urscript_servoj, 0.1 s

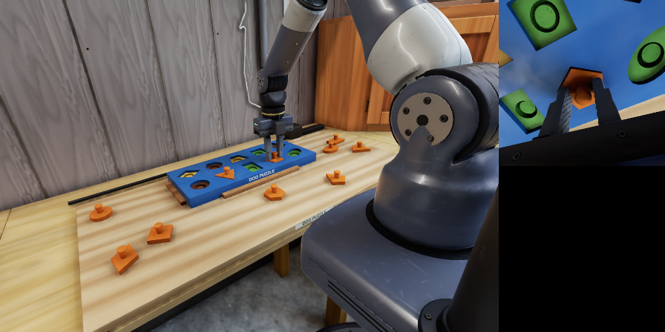R joints 7 47 90 0 43 2, 511 -53 63, 0 0 -100, -15 -99 0, 27. Torso joints 474. Base. Camera -75 392 372, 78 -47 -42, -54 -84 -6
servoj([0.1200, 0.8132, 1.5686, 0.0050, 0.7592, 0.0264])
rq_move(191)
set_torso([0.474])
set_base([0.000, 0.000, 0.0000])

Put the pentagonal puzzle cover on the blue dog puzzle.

servoj([0.1205, 0.7870, 1.5682, 0.0053, 0.7856, 0.0260])
set_base([0.000, 0.000, 0.0002])
